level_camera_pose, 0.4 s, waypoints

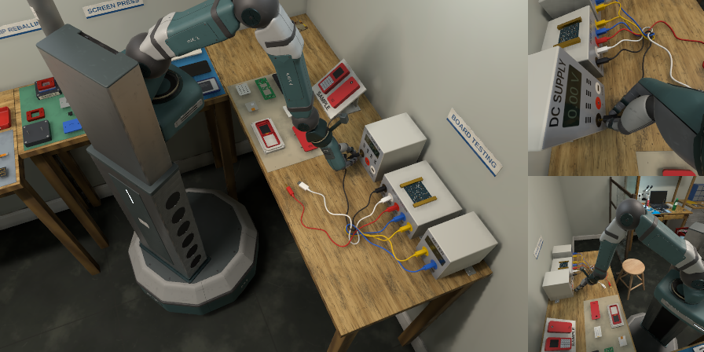R 251 1062 794, 69 57 46, 4 60 -80, 1, tips 12 35 124, 16 55 127, 6 45 62. Base. Camera 1908, -2 83 56, 100 2 0
R563765448569557546504560420001t500500500i500500500m500500500 B500500500

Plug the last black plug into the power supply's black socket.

R565766449569556546505559420000t505522492i504477490
